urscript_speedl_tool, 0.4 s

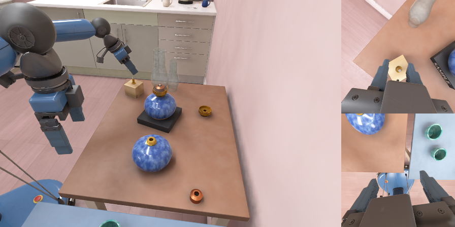R -221 319 317, 0 100 0, 10 0 -100, 94. L -169 420 840, 45 87 19, 38 0 -92, 40. Base. Camera 552, 1 63 77, 100 -2 0

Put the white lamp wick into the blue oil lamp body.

speedl(in_tool([-0.001, 0.001, -0.001, 0.00, 0.00, 0.00]), a=5) # right
rq_move(0) # right
speedl(in_tool([-0.001, 0.005, 0.002, 0.01, 0.03, -0.02]), a=5) # left
rq_move(145) # left
set_base([0.000, 0.000, 0.000])
